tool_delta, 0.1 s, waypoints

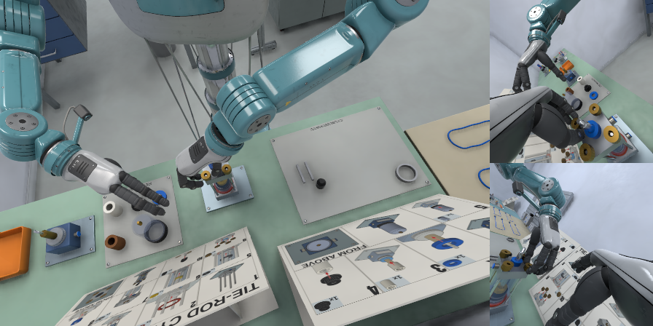R -236 465 169, 46 88 -11, 71 -44 -55, 96, tips 15 -12 123, 21 106 124, 4 106 125. L -134 506 219, 0 100 0, 94 0 34, 21, tips 16 -29 124, 21 -64 126, 4 -65 125. Base. Camera 669, -9 90 43, 99 10 0

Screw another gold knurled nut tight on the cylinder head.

R500500500t500500500i500500500m500500500 L500500500499499499493t500496500i500504500m500505500 B500500500
